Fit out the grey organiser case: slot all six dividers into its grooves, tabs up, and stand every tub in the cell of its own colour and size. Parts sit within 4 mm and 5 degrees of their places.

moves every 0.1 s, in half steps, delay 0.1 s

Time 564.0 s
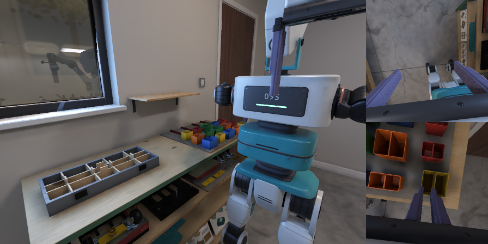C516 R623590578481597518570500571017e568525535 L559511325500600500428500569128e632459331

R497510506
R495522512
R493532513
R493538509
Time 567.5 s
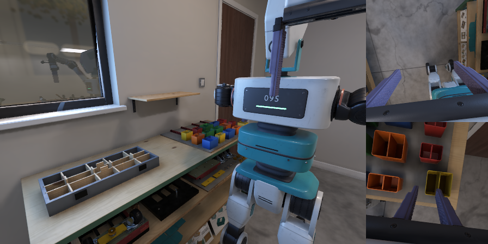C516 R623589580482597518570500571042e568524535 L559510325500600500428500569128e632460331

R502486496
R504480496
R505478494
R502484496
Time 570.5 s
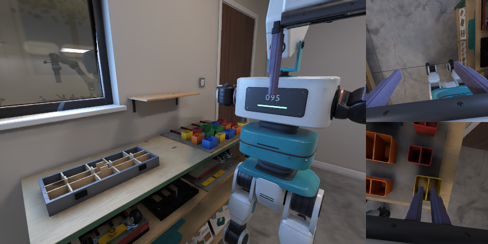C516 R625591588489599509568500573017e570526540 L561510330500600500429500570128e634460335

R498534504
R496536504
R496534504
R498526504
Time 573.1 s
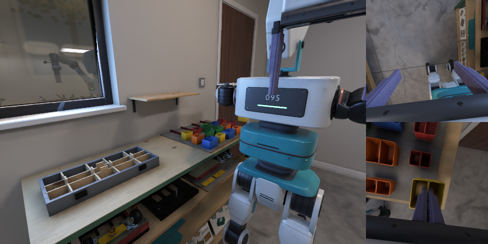C516 R624582589490599509568500573002e569522540 L561510330500600500429500570128e634460335

R500494500
hold
hold
B501500500
B510500501
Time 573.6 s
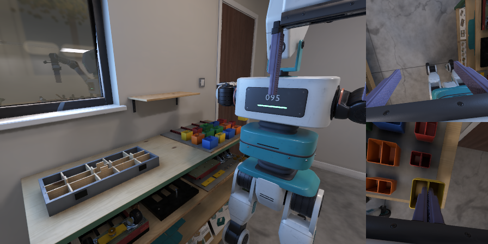C516 R624581589490599509568500573002e569522540 L561510330500600500429500570128e634460335

B524500501
B534500502
B535500502
B524500501
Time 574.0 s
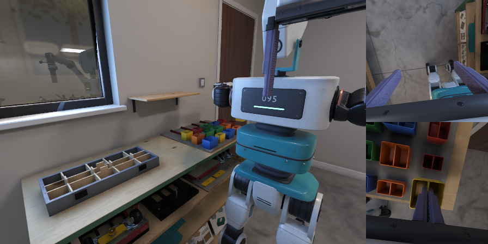C516 R612580579490599510568499573002e559522531 L551511319500600500429500570128e626460326

hold
hold
hold
hold
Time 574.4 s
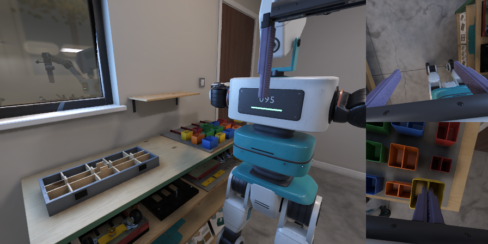C516 R613581579490599509568500573002e558522530 L551510320500600500429500570128e624460324

hold
hold
hold
R483500490
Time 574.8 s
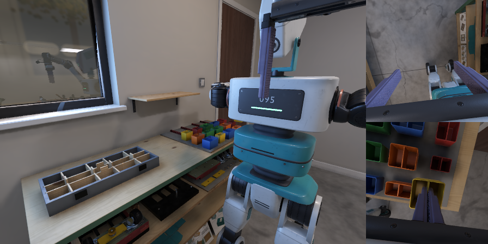C516 R613581579490599509568500573002e558522530 L551510320500600500429500570128e624460324

R464498476
R440496462
R423496452
R411498444
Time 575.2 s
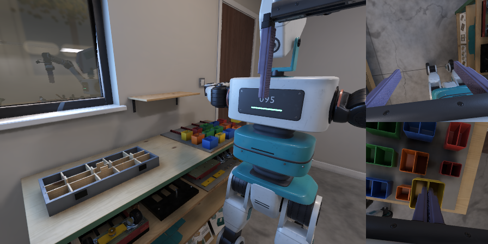C516 R600580572491599511568499573002e540523530 L551510319500600500429500570128e624460324

R408498440
R408498438
R408498438
R408498440
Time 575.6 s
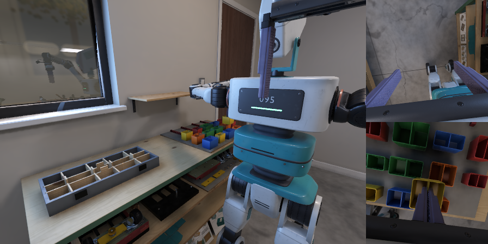C516 R580580558491599511568499573002e517524525 L551510319500600500429500570128e624460324

R408496440
R406496438498502502500
R406498438
R408500438
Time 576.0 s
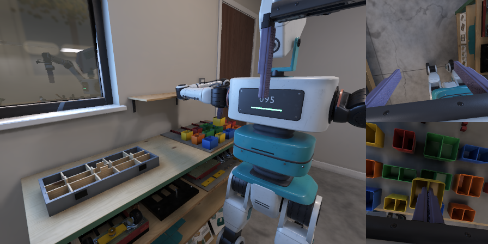C516 R560579545491599511569499572002e496523513 L551510319500600500429500570128e624460324

R408498440
R408498440
R408498440
R408498438e435510393
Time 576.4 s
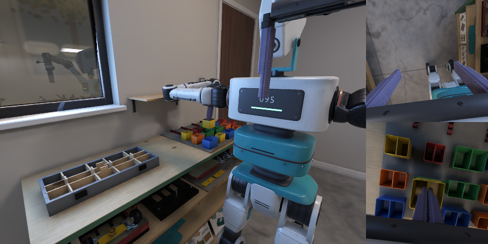C516 R539579532490599510569499572002e479523493 L551510319500600500429500570128e624460324

R410498438e446512382
R410500438498500500500e457494369
R410498440e468482362
R410498438e483476355
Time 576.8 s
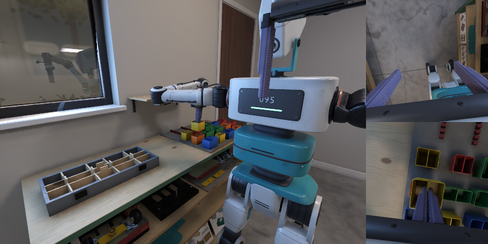C516 R517578516491599510569499572002e468522464 L551510319500600500429500570128e624460324

R410498438e497484353
R408498438e512506363
R408500438
R410500438
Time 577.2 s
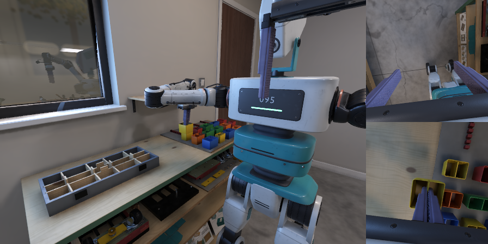C516 R497578503491599510569499572002e471523432 L551510319500600500429500570128e624460324

R410500438
R410500438
R410500438500502502500
R410500438
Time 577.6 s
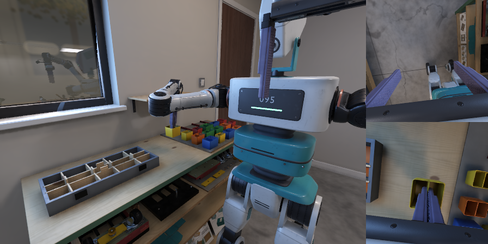C516 R479578491491599510569499572002e480527410 L551510319500600500429500570128e624460324

R410500438
R410500438498500502500
R410500436
R410500436
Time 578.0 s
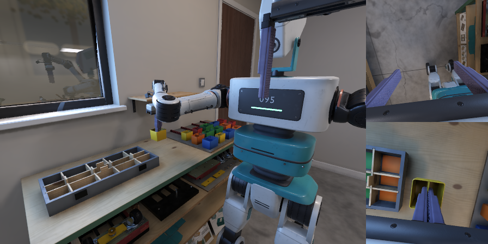C516 R459578477491599510570499572002e488528401 L551510319500600500429500570128e624460324

R410500436
R412500438
R412500438
R410500438
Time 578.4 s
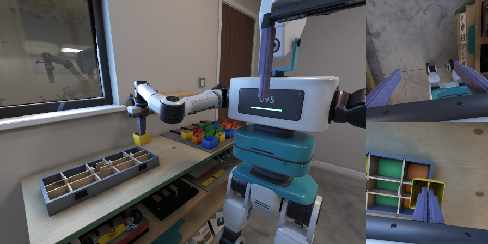C516 R437579461491599510570499572002e490529398 L551510319500600500429500570128e624460324

R410500438
R410502438500502502500
R410502438
R410500438
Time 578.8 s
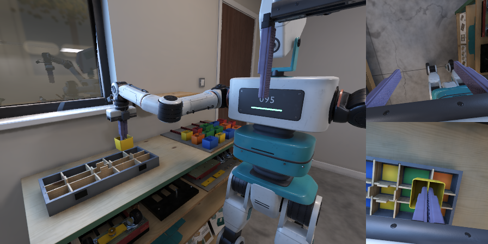C516 R417579447492599510570498571002e487528402 L551510319500600500429500570128e624460324

R412500438
R414502441
R421506447
R443516464
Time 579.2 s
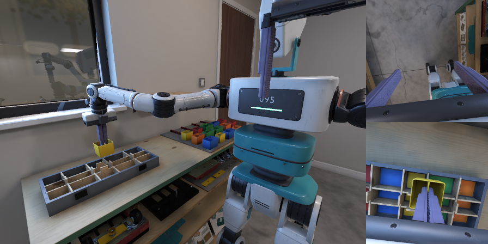C516 R401580435492599511570498571002e479525412 L551510319500600500429500570128e624460324

R468524481
R486518495
hold
hold
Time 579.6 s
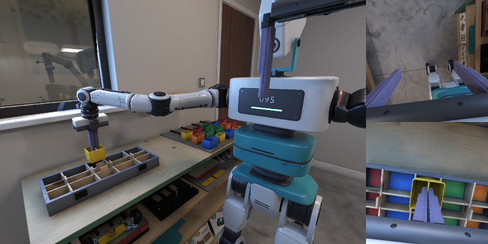C516 R397584432491599510570499571002e477526415 L551510319500600500429500570128e624460324

hold
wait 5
R500504502
R498508504
R498516504498502500500
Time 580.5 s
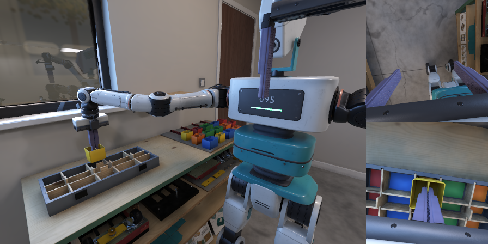C516 R397584433491599510570500571002e477526416 L551510319500600500429500570128e624460324

R500522502
R502524500500500502500
R500524498
R500528498e498506498
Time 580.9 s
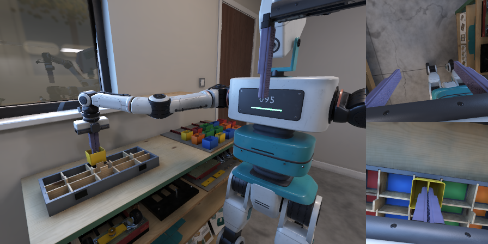C516 R397589433490599509571501571002e478529415 L551510319500600500429500570128e624460324

R500532500
R500532500
R500534500
R500534500
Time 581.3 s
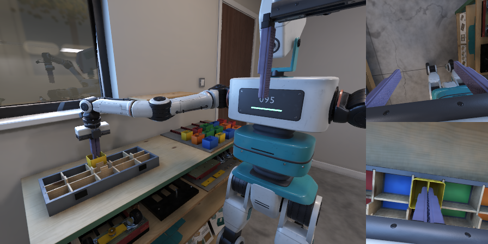C516 R397596433490599509571500571002e478532415 L551510319500600500429500570128e624460324

R500530500
R500518500
hold
hold
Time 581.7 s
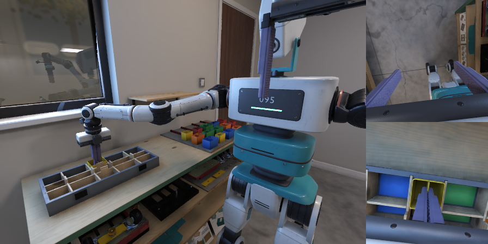C516 R397601433490599509571501571002e478534416 L551510319500600500429500570128e624460324

R500500500500500500511
hold
hold
hold
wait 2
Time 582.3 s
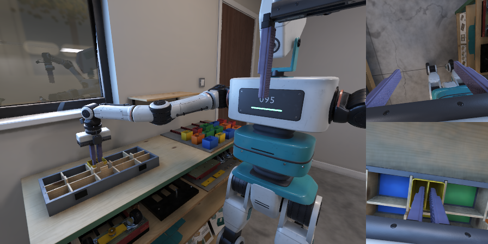C516 R397601433490599509571501571013e478534416 L551510319500600500429500570128e624460324

R500492498
R502474498
R506454499
R512438499
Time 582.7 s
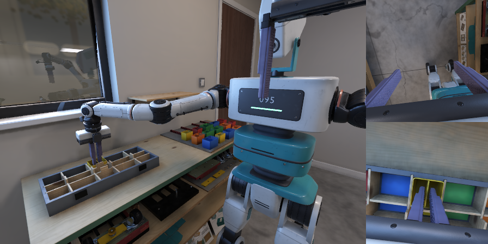C516 R398594433490599509571501571013e479532414 L551510319500600500429500570128e624460324

R523444508
R538468522
R554488540500500498504e528500461
R571494554
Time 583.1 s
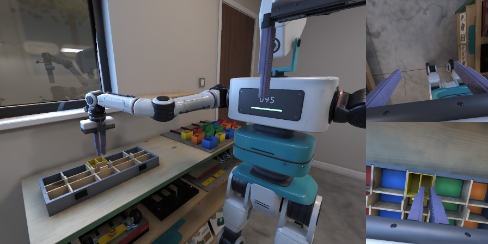C516 R406587437490599509571501571013e483530407 L551511319500600500429500570128e624461324

R580496563
R583496567
R583498567502500498500
R583498567
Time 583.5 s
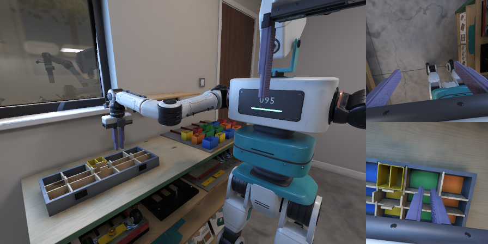C516 R424586451489599509570501571017e489532400 L551510319500600500429500570128e624461325

R581498569e507502495
R581498569
R581498571
R579500571
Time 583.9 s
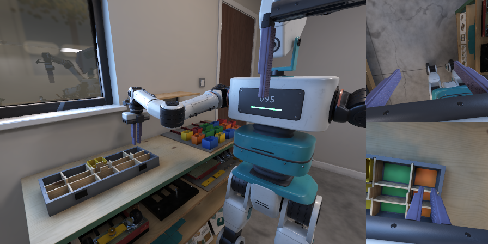C516 R442586466489599509570501571017e490533399 L551511319500600500429500570128e624460324

R577500572
R577500572
R577500574
R577500574
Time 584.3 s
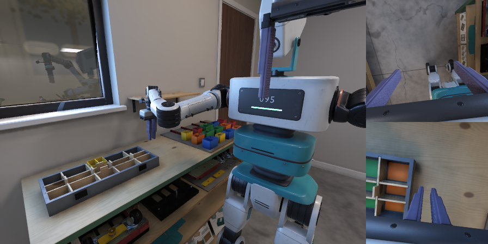C516 R461585484490599509570501571017e485534405 L551511319500600500429500570128e624460324

R575500574
R575500574
R573502574
R572502576
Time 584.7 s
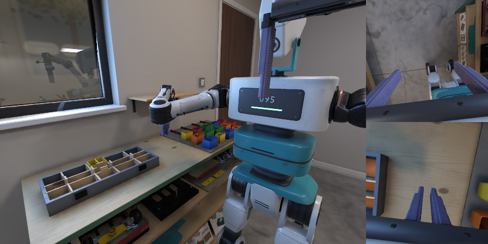C516 R476586499490599509571501571017e476534419 L551510319500600500429500570128e624460324

R572502576
R572502578
R570504578
R570504578
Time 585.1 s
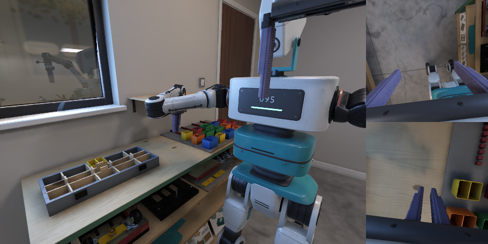C516 R492586516490599509570501571017e469532442 L551510319500600500429500570128e624460324

R568504576
R565504573
R552510560
R532518542
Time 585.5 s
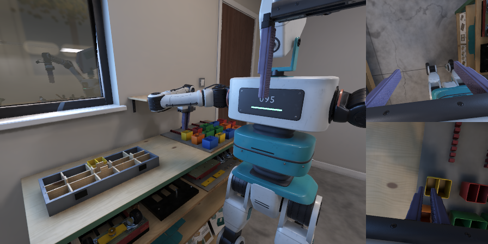C516 R506588532490599509570501571017e469530465 L551510320500600500429500570128e624460324

R516518522
hold
hold
hold
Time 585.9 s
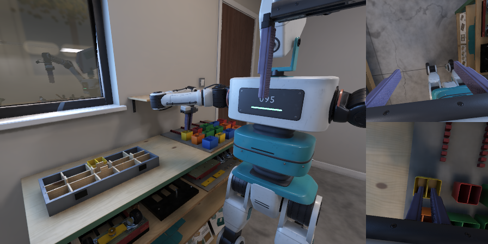C516 R508590534490599509570500571017e469530468 L551510319500600500429500570128e624460324

hold
R498512502
R496524504
R495532506
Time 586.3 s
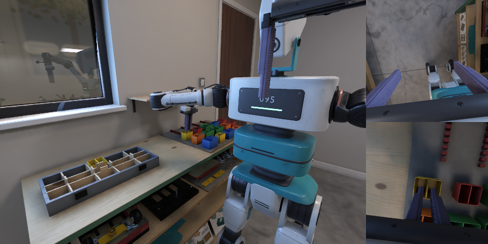C516 R507593535490599510571500571017e469530468 L551510319500600500429500570128e624460324

R495534506
R498532504
R498526502
R498516502
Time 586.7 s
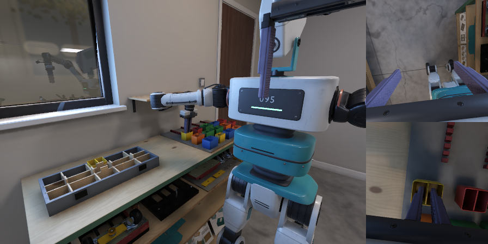C516 R506600535490599509571500571017e469530468 L551510319500600500429500570128e624460324

hold
hold
R500498500500500500483
hold
hold
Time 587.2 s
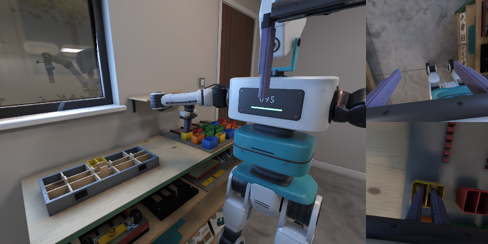C516 R506600536490599509571500571009e469530468 L551510319500600500429500570128e624460324

hold
hold
hold
R500482500
R500462500
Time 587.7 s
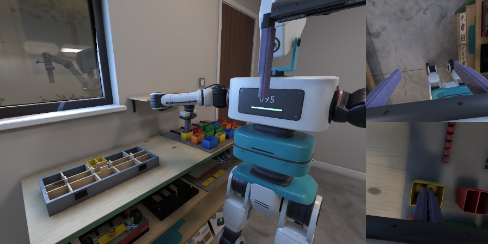C516 R506597536490599510571500571002e469530468 L551510319500600500429500570128e624460324

R500440498
R498426496
R492430485
R481444470e493484469
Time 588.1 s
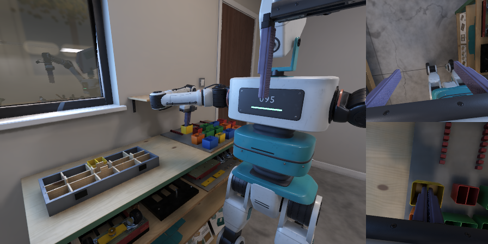C516 R506584534490599510571500571002e469529467 L551510319500600500429500570128e624460324

R469468449e489480434
R459488429e491474409
R452494421e498480389
R446494416
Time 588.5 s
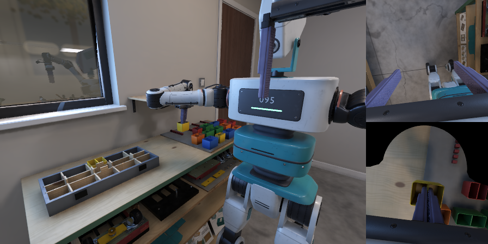C516 R495579518490599510571500571002e468524448 L551510319500600500429500570128e624460324

R443496414
R443496414
R443496414
R439498415
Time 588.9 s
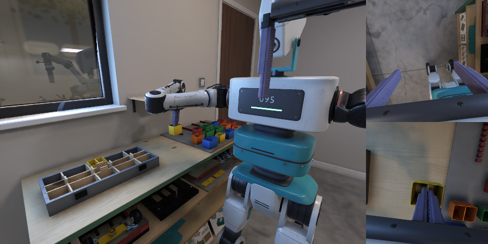C516 R484578501491599510571500571002e474527422 L551510319500600500429500570128e624460324

R438498417
R436498417
R434498419e551516431
R434498421
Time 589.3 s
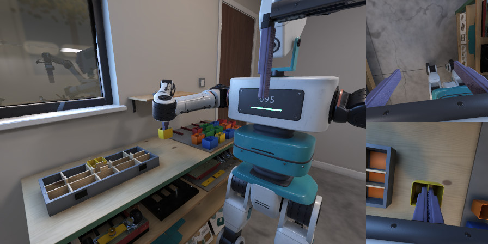C516 R470578482491599510571499571002e486530403 L551511319500600500429500570128e624461324

R434498421
R432498420
R432500420
R434500419
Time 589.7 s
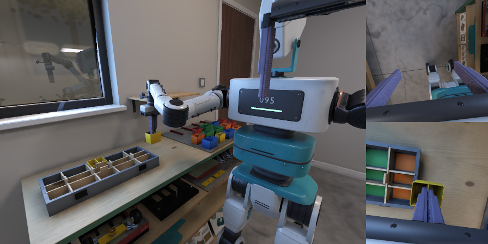C516 R453578462491599510571499571002e495531394 L551510319500600500429500570128e624461325

R436500419
R436500419
R438502417
R439502415
